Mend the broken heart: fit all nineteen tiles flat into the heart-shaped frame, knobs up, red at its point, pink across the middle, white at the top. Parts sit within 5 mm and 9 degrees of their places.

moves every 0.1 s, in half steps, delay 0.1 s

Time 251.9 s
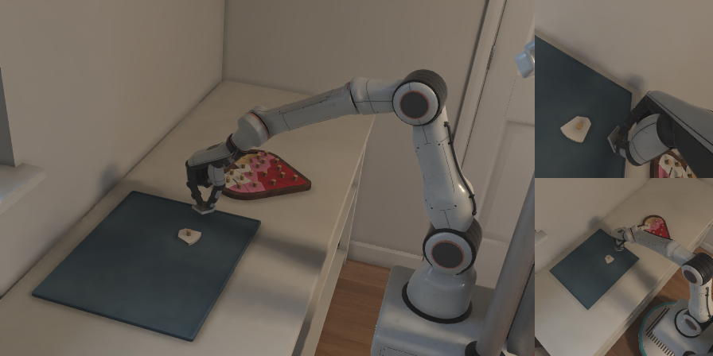C531 R476733610500600501411500546000t521550676i523581678m509563594r486558584l470558576e593627558

Rr499502498
hold
hold
R507498513500498500500
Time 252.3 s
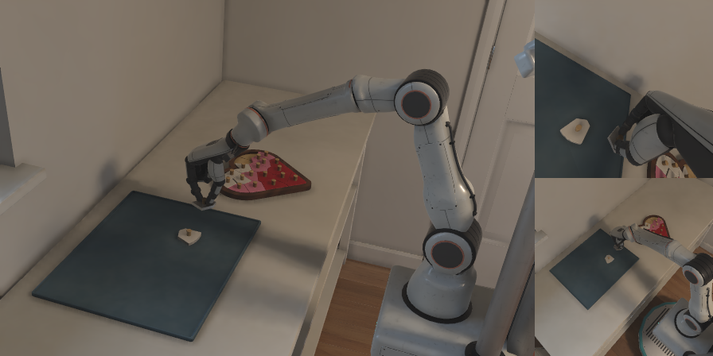C531 R476731610500600500411500546000t521550676i523582678m509563592r486559582l469558574e594626557

R513498531502496501500
R520498555502494504500
R528498574502492504500
R532498590503490503500
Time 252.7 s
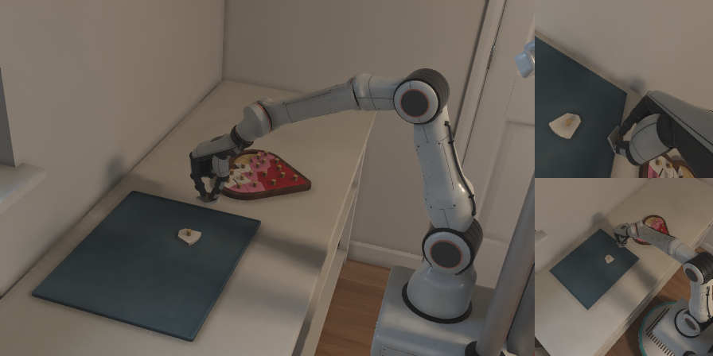C531 R479731619499600502410498543000t521550676i523582678m509563592r486559582l469558574e594627559

R534498597503490503500
R535496600503488503500
R536498599503488503500
R535498600504488501500
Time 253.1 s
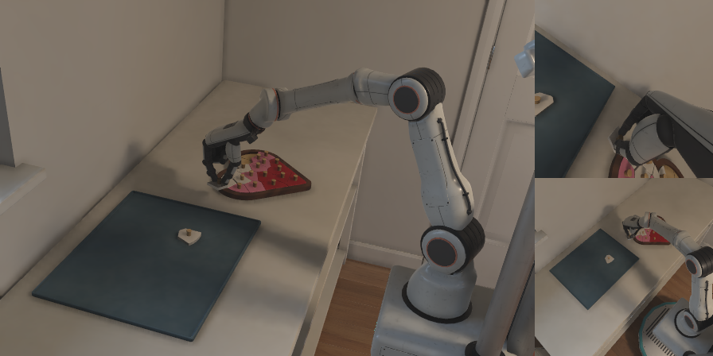C531 R485730640497600503406496535000t521550676i523582678m509563592r486559582l469558574e594629568

R535498600504488501500
R535498600506490502500
R536498596505490504500
R534498597503488503500
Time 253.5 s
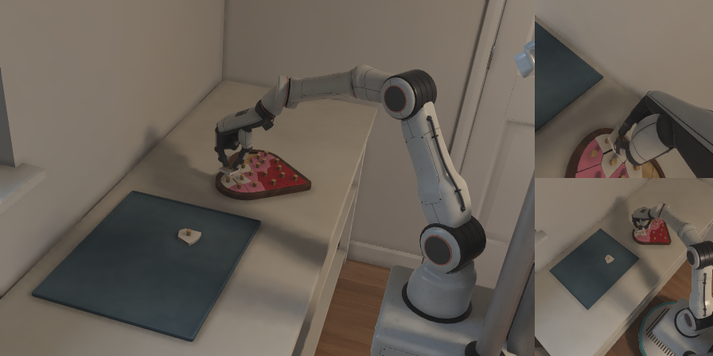C531 R493730662496600505404495526000t521550676i523582678m509563592r486559582l469558574e592634579

R534498597504488501500
R534498597504490501500
R534498597503490503500
R533500596505490504500
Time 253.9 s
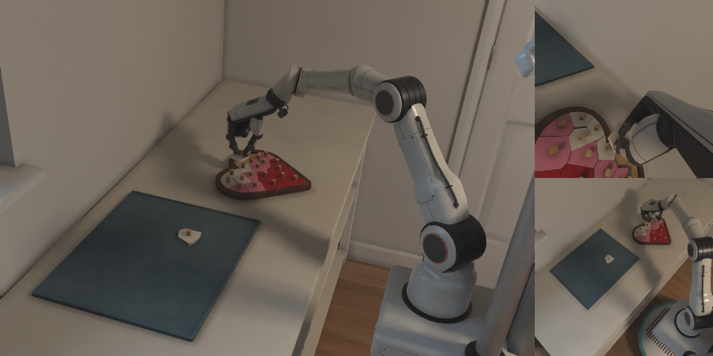C531 R500730684494600507402493517000t521550676i523582678m509563592r486559582l469558574e591643592

R532504588506490502500
R526514570504492501500
R516524547502494501500
R508528525
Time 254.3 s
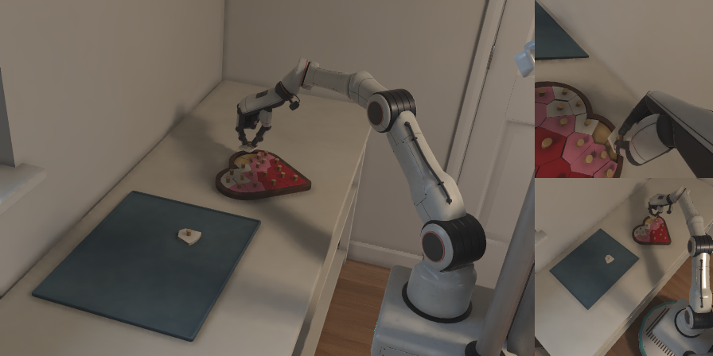C531 R505733702493599508401492510000t521550676i523582678m509563592r486559582l469558574e591657606

R504524508
R501512498
hold
hold
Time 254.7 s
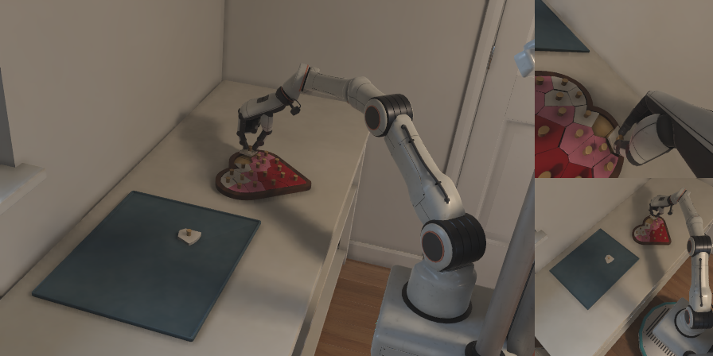C531 R506738704492599509401492509000t521550676i523582678m509563592r486559582l469558574e591661610

R500496497501500498500
hold
hold
hold
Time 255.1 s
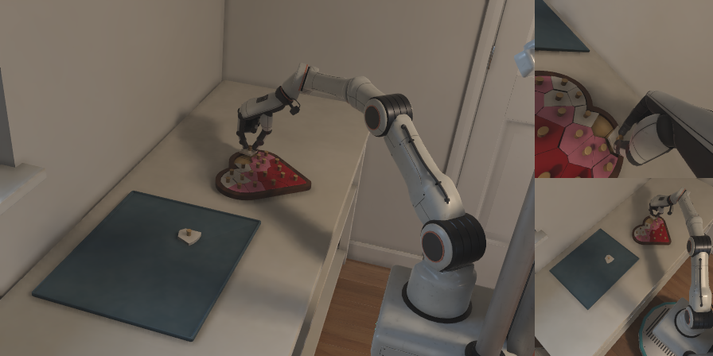C531 R506737704493599509401492509000t521550676i523582678m509563592r486559582l469558574e590661609

hold
hold
R501496496
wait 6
R499500494502500501500
R498504490506500502500
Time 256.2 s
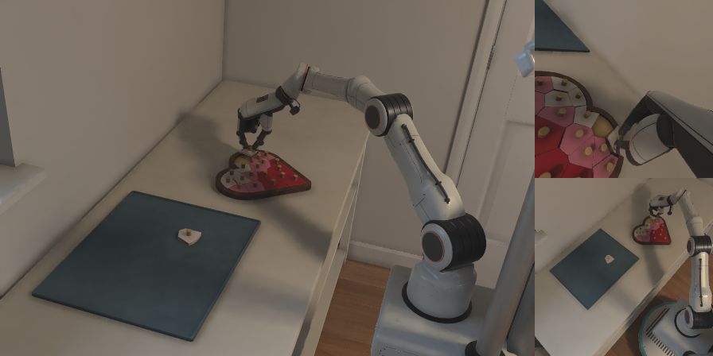C531 R506737704493599509401492509000t521550676i523582678m509563592r486559582l469558574e590661609

R498506493
R501506496
R503506493
R503502490
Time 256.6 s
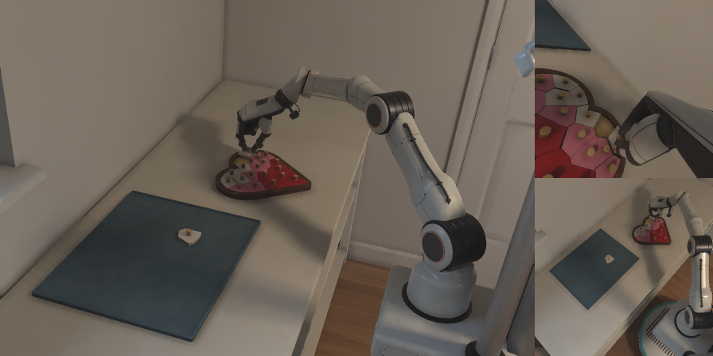C531 R505739703492599512401491509000t521550676i523582678m509563592r486559582l469558574e591659608

R502498494496500499500
R500502500491500495500
R499504504489500494500
R497504503489502494500
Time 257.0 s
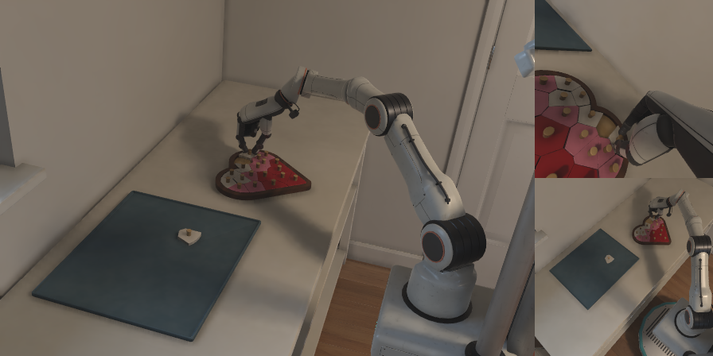C531 R506740702494600507401494509000t521550676i523582678m509563592r486559582l469558574e590660609

R502502507491508495500
R505502509493514497500
R506502505496512499500
R504500501498504499500
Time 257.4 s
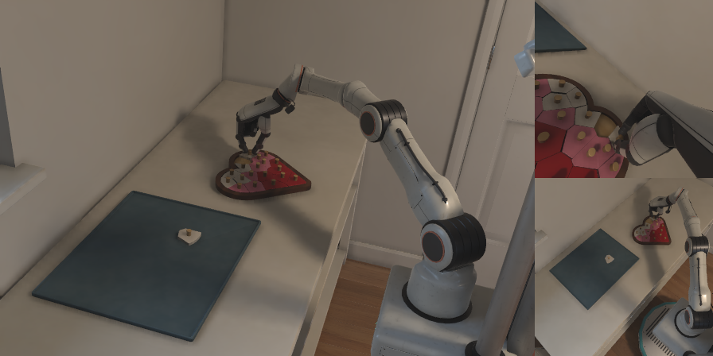C531 R506741704498600501401498516000t521551676i523582678m509563592r486559582l469558574e589666612

R503500500
hold
Rt500503499i501496499
R500498497t500501500i500499500
R500496497t500499500i500501500
Rt500499500
R500494497t500498500i499502500
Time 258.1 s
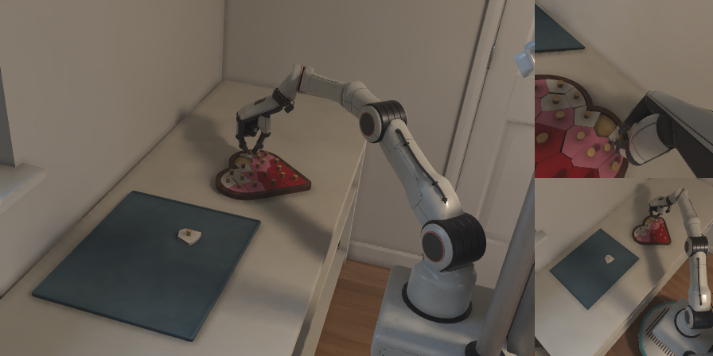C531 R506741704499600500401499517001t521550676i523583678m509563592r486559582l469558574e588667612

R500482497
R499464494
R495444478500494500500i500502500m500500503r500499503l500499502
R487434456500484500500t500499500l500500504
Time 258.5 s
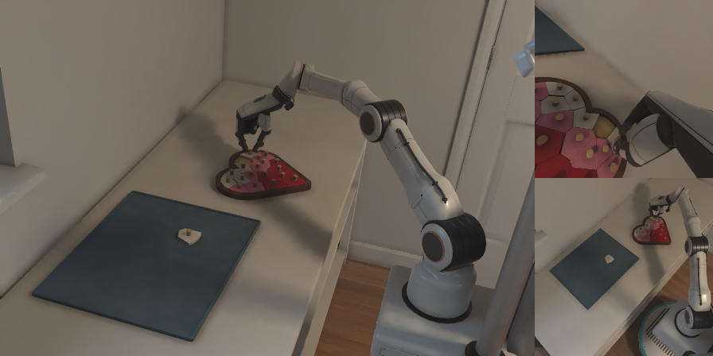C531 R506737704498600500401498517004t521548676i522584678m509563592r486559582l469558574e588666612

R477452427500474500500m500499510r500498508l501498507
R470478404501468498500
R466494393500464497500m500500507r500499506l500499503
R466494393498462499500m500500503l500500502
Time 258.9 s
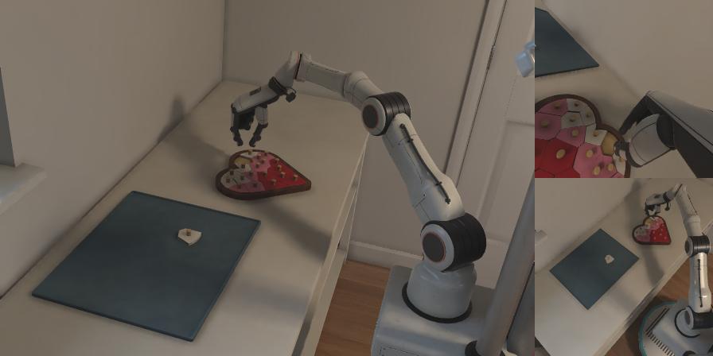C531 R501728690498600501400498500005t521547676i522586678m509562601r486557589l469556581e588657605

R468498394498464499500m500500503r500500503l501500502
R466498393498464499500
R464500391498462499500l501499501
R466500393497462500500l500499501
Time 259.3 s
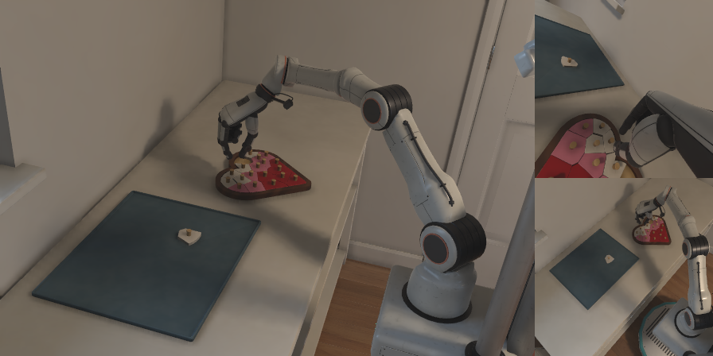C531 R494728667499600502404499472005t521547676i522586678m509562605r486557593l470556584e585650597

R466500393496464499500
R466498393497464497500
R468498394498462499500
R466500393498462499500
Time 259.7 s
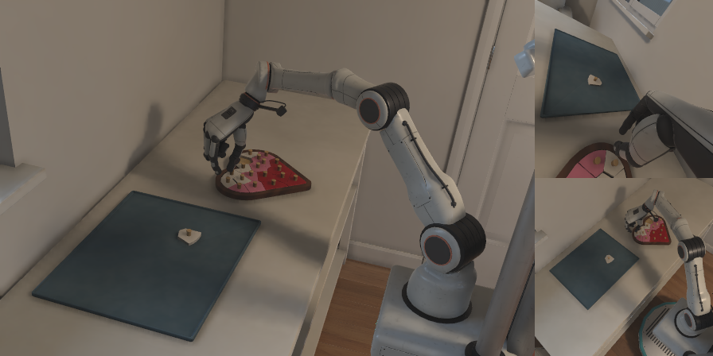C531 R486728644499600501415500447005t521547676i522586678m509562605r486557593l469555584e581647590

R466500395498464499500
R465500394497464500500
R468498394497464500500
R466500393497464497500
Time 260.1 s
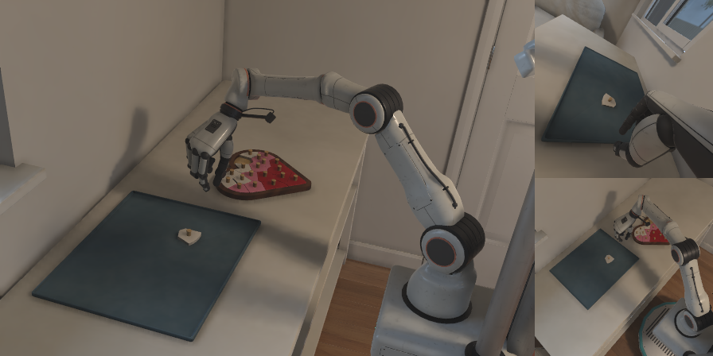C531 R479728621499600501433500426005t521547676i522586678m509562605r486557593l469555584e576646583

R466500393498464499500
R467502398498464499500
R471504409498468499500
R476512424498474499500
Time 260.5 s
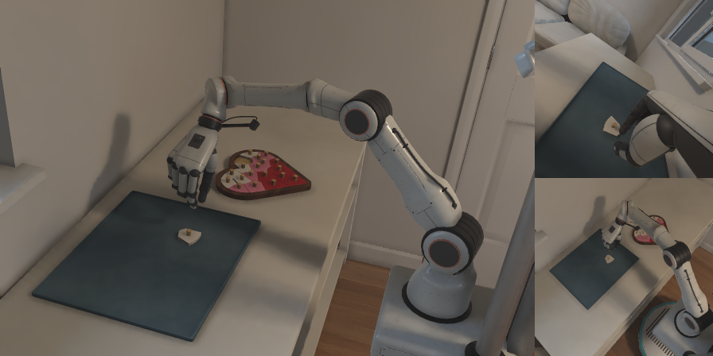C531 R471728598500600501456501410005t521547676i522586678m509562605r486557593l469555584e569648576

R487516453497484500500
R495518478497492500500
R499512494
hold
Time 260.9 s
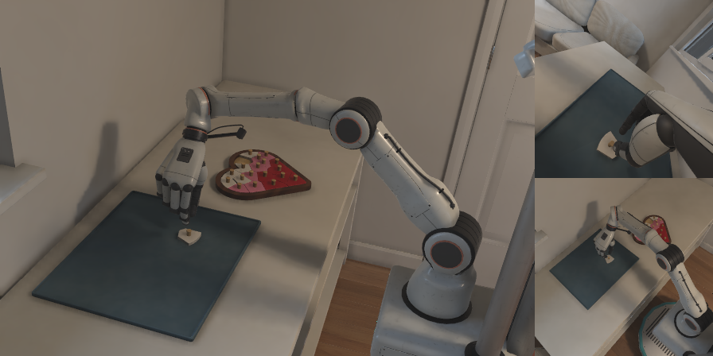C531 R468731586500600500469501405005t521547676i522586678m509562605r486557593l469555584e564651573

hold
hold
hold
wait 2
R503500503
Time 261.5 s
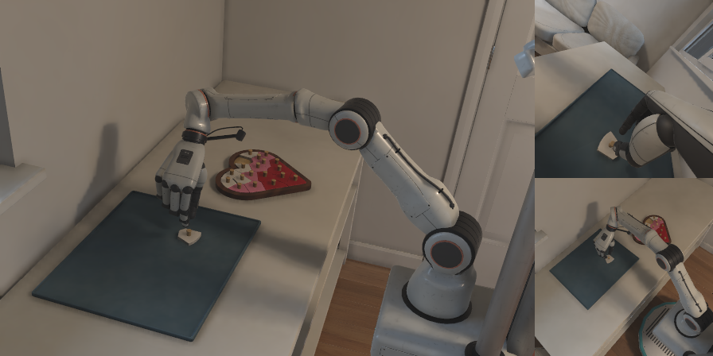C531 R468732586501600500469500405005t521547676i522586678m509562605r486557593l469555584e563652573

hold
hold
hold
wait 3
R502512501
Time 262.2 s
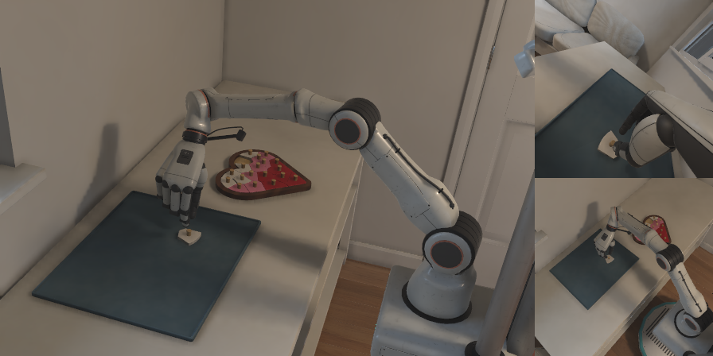C531 R468732587500600500469500405005t521547676i522586678m509562605r486557593l469555584e563652574

R503526503502500501500
R503534503
R502532501
R503528500
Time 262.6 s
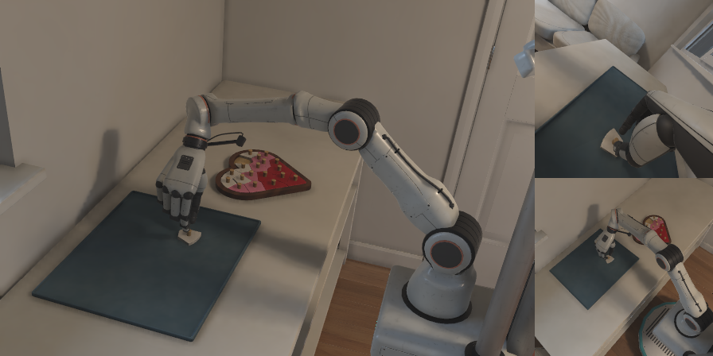C531 R468737587500600500469500405005t521547676i522586678m509562605r486557593l469555584e563653574

R503522500
R503510500
hold
Rt500502500i500498500
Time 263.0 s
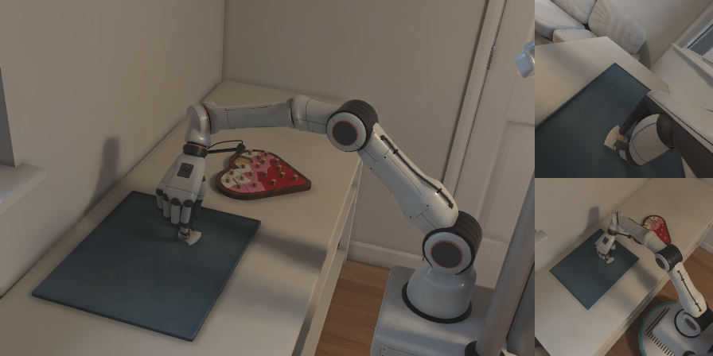C531 R468742587500600500469500405005t521547676i522585678m509562605r486557593l469555584e562653574

Rt500504500i500496500
Ri500495500
R502502501t500499500i500495500
Ri501494500
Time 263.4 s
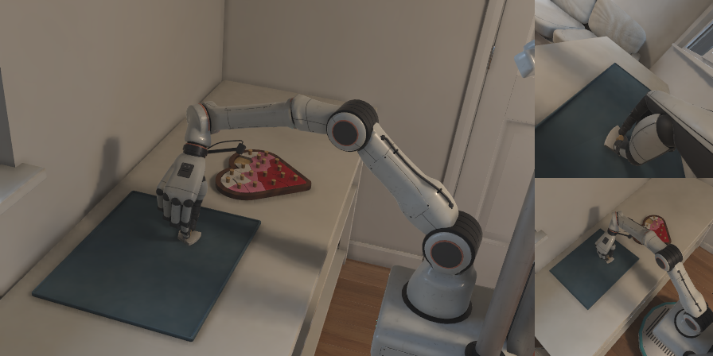C531 R468742587500600500469500405001t521549677i522583679m509562605r486557593l469555584e562653574

Rt501503499i501497499
Rt501508498i501494497m500500496r500501497l501501497
Rm500499495r500500496l501501496
R503500500r500500496
